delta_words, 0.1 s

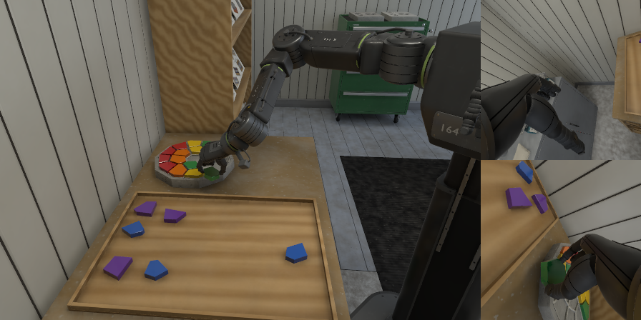R -90 513 806, -7 92 37, -100 -9 3, 27, tips 12 12 105, 12 65 105, 6 38 53, -9 35 47, -18 35 43. L 274 147 341, 0 100 0, 77 0 64, 81, tips 13 10 103, 18 -89 104, 3 -90 105, -11 -90 102, -24 -88 86. Base. Camera 586, -1 51 86, 100 1 0

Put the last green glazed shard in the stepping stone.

R left 37 away 74 tipaway 1 cw 22 tipleft 2 close 15t501515498i502486497m500500500r500500500l500500500 L right 0 tipaway 0 B500500500
